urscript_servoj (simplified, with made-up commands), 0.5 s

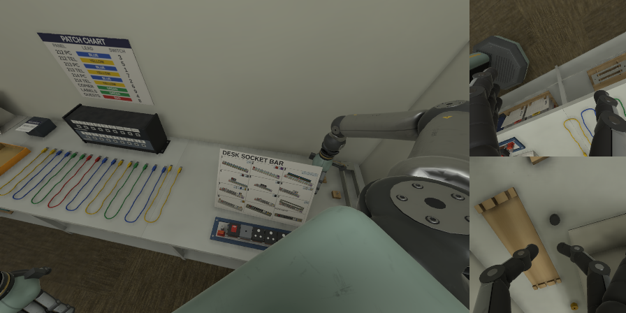R joints 69 81 -110 78 -49 5 -33, 361 -627 100, 0 1 -100, -54 84 0, 25, tips 0 -22 145, 23 103 129, 0 21 147, -23 102 129. L joints 100 71 -124 117 -66 -7 -32, 401 381 211, -1 -1 -100, 96 26 -1, 126, tips 0 76 145, 23 -74 147, 0 -74 147, -23 -74 147. Torso joints 916. Base. Head -30 50. Camera 121 -39 838, 56 -32 -77, -50 -87 0
right: servoj([1.2108, 1.4136, -1.9246, 1.3660, -0.8565, 0.0839, -0.5779])
right: rq_move(205)
right: set_thumb([0.000, -0.022, 0.145])
right: set_index([0.023, 0.103, 0.129])
right: set_middle([0.000, 0.021, 0.147])
right: set_ring([-0.023, 0.102, 0.129])
left: servoj([1.7399, 1.2424, -2.1588, 2.0374, -1.1574, -0.1282, -0.5540])
left: rq_move(0)
left: set_thumb([0.000, 0.076, 0.145])
left: set_index([0.023, -0.074, 0.147])
left: set_middle([0.000, -0.074, 0.147])
left: set_ring([-0.023, -0.074, 0.147])
set_torso([0.916])
set_base([0.000, 0.000, 0.0000])
set_head([-0.5239, 0.8710])

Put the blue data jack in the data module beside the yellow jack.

right: servoj([1.0955, 1.5067, -1.8796, 1.3006, -0.7662, 0.1759, -0.0278])
right: rq_move(176)
right: set_thumb([0.000, -0.029, 0.145])
right: set_middle([0.000, 0.028, 0.147])
left: servoj([1.7398, 1.2419, -2.1588, 2.0366, -1.1572, -0.1278, -0.5541])
set_base([0.000, 0.000, 0.0002])
